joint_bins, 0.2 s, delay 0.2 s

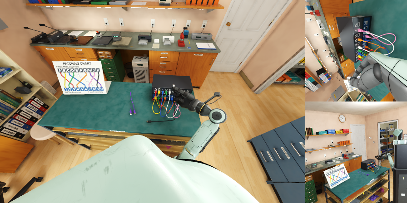R joints -16 14 121 77 -97 114, 415 369 1157, -40 85 36, 19 46 -87, 0, tips 22 44 149, 22 70 150, 8 54 77, -13 51 68. Torso joints 633. Base. Head 59 52. Camera 69 64 1606, 32 53 -79, 86 -51 0

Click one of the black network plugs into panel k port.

134 132 116 117 125 128 0 128 128 128 128 128 128 128 128 127 128 128 128 128 128 128 128 128 128
